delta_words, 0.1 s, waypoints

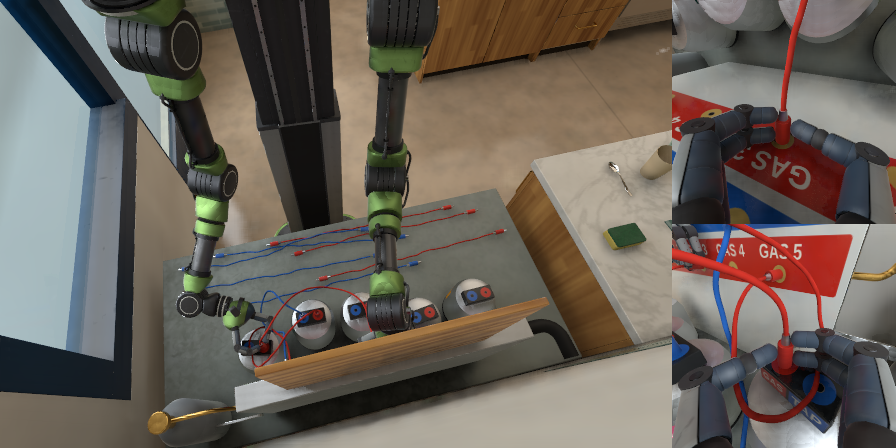R -228 1044 164, 66 16 -73, -72 -12 -68, 13, tips 0 -15 127, 12 15 130, -12 15 130. L 72 1001 147, -34 91 -23, 91 38 14, 13, tips 0 15 127, 12 -14 130, -12 -15 130. Base. Camera 1250, -3 89 46, 100 3 0

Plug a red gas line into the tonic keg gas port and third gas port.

R left 23 up 17 away 25 tipnear 1 open 16t500492503i500506500m500508501 L right 9 up 23 away 5 tipnear 1 ccw 1 open 15t500507502i500492500m500493501 B500500500
